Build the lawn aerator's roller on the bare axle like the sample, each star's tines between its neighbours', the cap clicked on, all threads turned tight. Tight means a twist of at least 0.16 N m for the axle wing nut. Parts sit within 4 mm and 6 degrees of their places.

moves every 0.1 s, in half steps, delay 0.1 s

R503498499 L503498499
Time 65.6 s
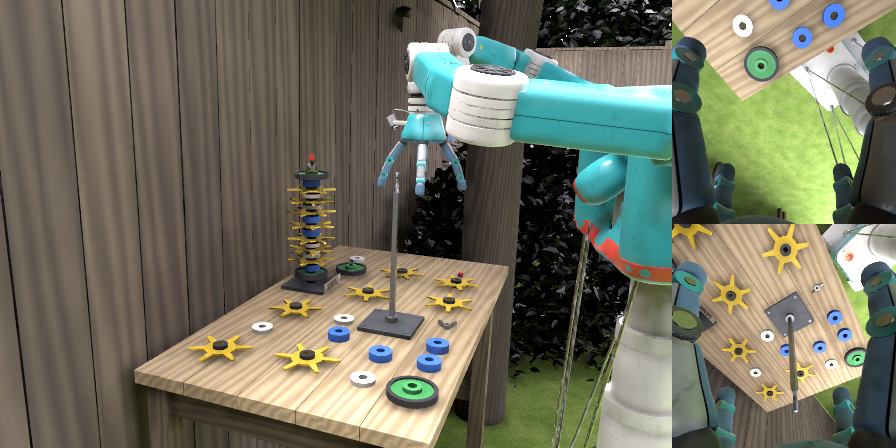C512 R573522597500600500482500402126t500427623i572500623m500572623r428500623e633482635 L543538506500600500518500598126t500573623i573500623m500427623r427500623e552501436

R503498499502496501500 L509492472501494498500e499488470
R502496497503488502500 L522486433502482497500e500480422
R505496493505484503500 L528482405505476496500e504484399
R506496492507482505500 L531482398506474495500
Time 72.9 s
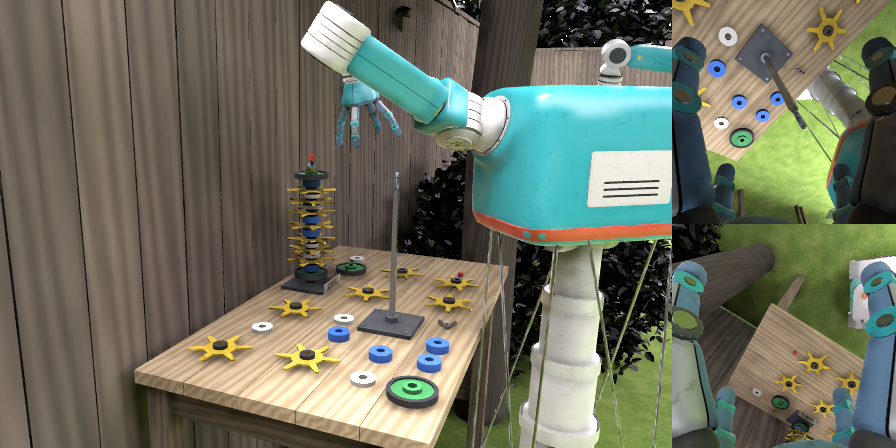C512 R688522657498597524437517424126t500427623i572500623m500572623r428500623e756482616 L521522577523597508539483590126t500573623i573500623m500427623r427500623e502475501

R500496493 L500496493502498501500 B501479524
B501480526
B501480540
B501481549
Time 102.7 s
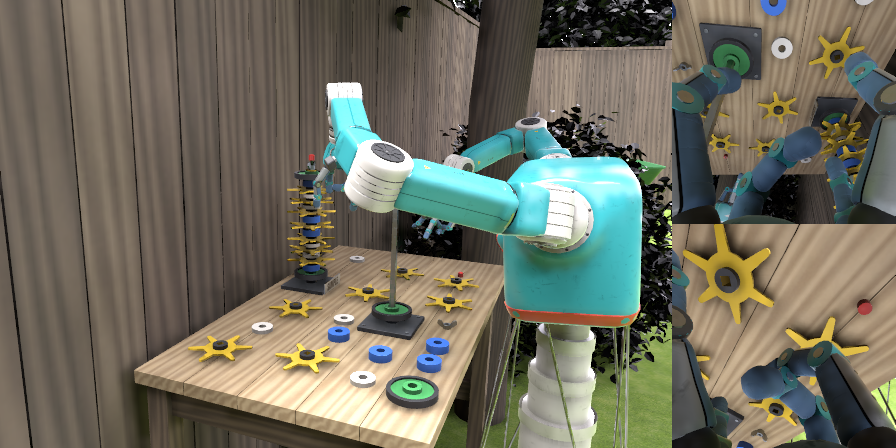C512 R581602662477597496578517439055t500414616i489500604m500482579r418500618e656528694 L507554552501598521410510458030t500561623i548500623m500518590r439500624e521531477

L514522476499536504500m500500494
L512522475499534504500m500499494
L512522475499534504500m500499495
L514522476499534504500m500499496
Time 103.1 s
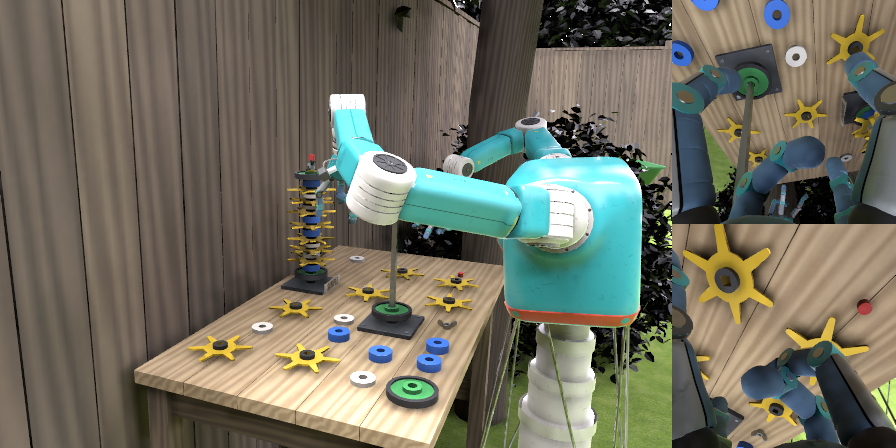C512 R581602662477597496578517439055t500414617i489500604m500482579r418500618e656528694 L510560546503598520401506484030t500561623i548500623m500518582r439500624e521535471

L513522477499534504500
L511522476502536504500m500500499
L514524476502536504500
L514524476502534504500
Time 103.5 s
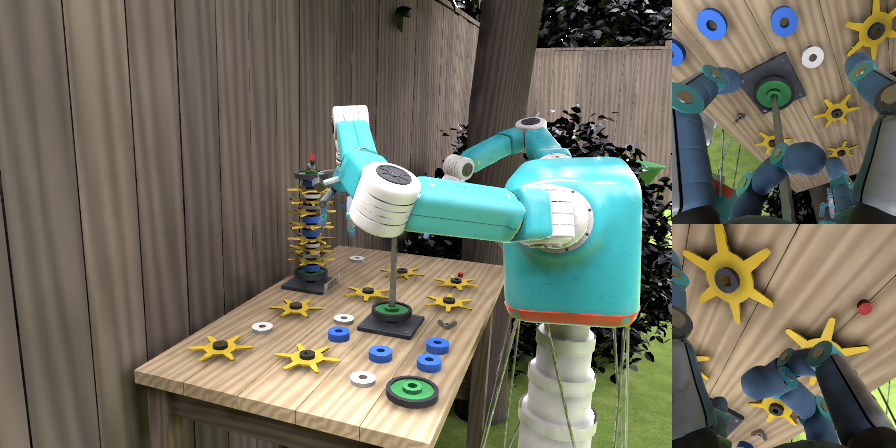C512 R581602662477597496578517439055t500414617i489500604m500482579r418500618e656528694 L513565541505598520401502511031t500561623i548500623m500517579r439500624e522538465

L513522477502534504500
L513522477502536504500
L516524480502536504500
L518524481502534504500
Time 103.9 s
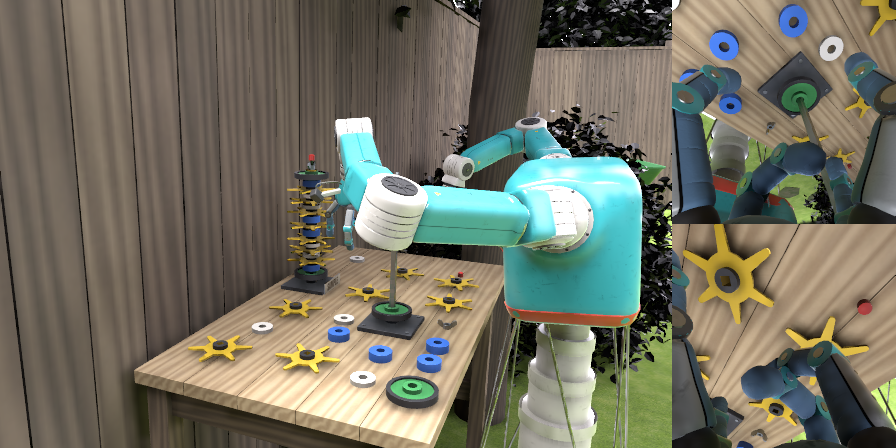C512 R581602662477597496578517439055t500414617i489500604m500482579r418500618e656528694 L516571536507598520407499538031t500561623i548500623m500517579r439500624e524542459

L517526485502534504500
L519526486502534504500
L522526489503534502500
L523528491503534502500
